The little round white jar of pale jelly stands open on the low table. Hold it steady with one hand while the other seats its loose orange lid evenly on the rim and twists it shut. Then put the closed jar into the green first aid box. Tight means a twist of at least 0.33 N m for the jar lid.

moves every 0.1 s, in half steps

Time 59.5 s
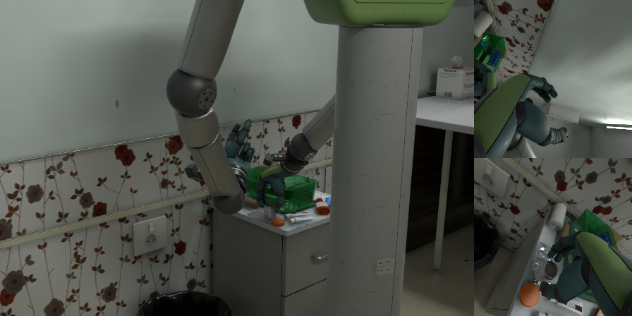C515 R524640661497600504441495581044t515517624i523576625m506576625r490540566l479539560e582529604 L503578624537418544526463411054t515488624i524419626m506419625r490460566l478461560e478541536

Lt500496500i500501500m500502500r500499499l501500499
Lt500499500i500503500m500502500r500499500
Rt500502500i500498500m500498500 Lt500497500i500502500
Rt500505500i500495500m500495500 Lt500499500i500501500
Ri500495500 Li500501500
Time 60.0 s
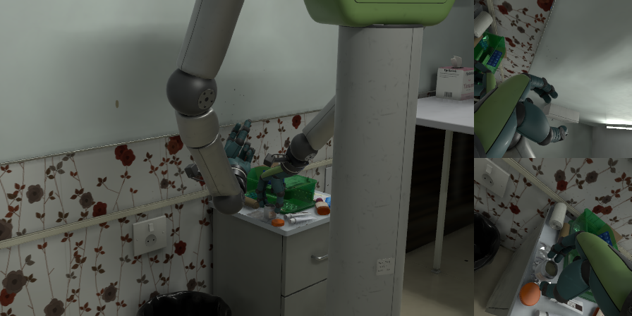C515 R524640661497600504442495581041t515519624i523574625m506574625r490540566l479539560e582529604 L503578624537418544526463411051t515486625i524420626m506421625r490459566l479461559e478541536

Rt500504500i500495500m500495500 Ll500500501
Rt500504500i500495500m500495500
Ri500495500m500495500
Rt500504500i500495500m500495500
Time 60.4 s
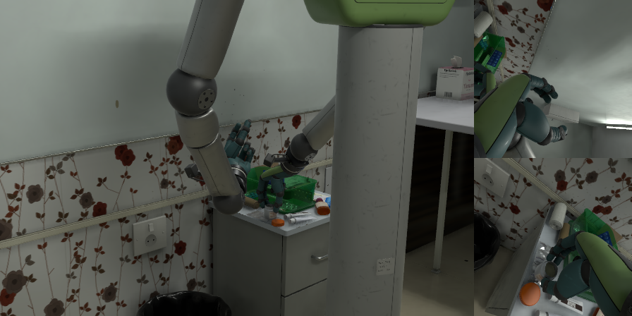C515 R524640661497600504442495581029t515524624i523568626m506568625r490540566l479539560e582529604 L503578624537418544526463411050t515486625i524421626m506421625r490459566l479461560e478541536

Rt500504500i500494500m500495500
Rt500501500i500499500m500499500
Rt500507499i500497499m500498499r500500499l500500499
Rr500500497l500500498
Rt501509498i500495499m500496499l501500497
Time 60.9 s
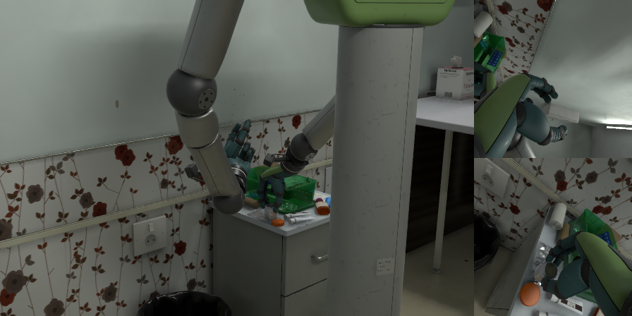C515 R524640661497600504442495581026t515525625i524565626m506566625r490540565l479539559e582529604 L503578624537418544526463411050t515486625i524421626m506421625r490459566l479461560e478541536

Rr500500497
Rr500501498l500501498
Ri499496499r500501498
hold
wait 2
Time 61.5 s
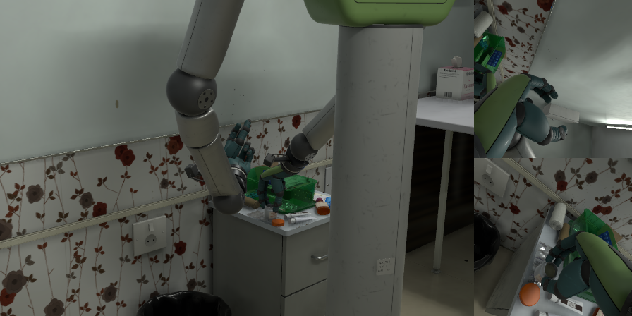C515 R524640661497600504442495581026t515525624i524565626m506566625r490541561l479540556e582529604 L503578624537418544526463411050t515486625i524421626m506421625r490459566l479461560e478541536

R500492500
R502480498
R504474497
R501476496
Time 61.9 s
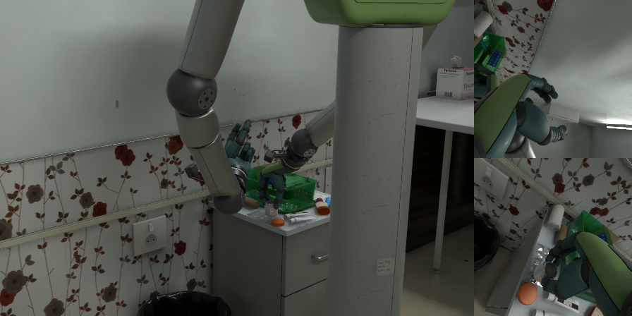C515 R524636661497600504442495581025t515525624i524565626m506566626r490541561l479540556e593531608 L504578624537418544526463411050t515486625i524421626m506421625r490459566l479461560e478541536

R500484498498500500500
hold
R500500500
hold
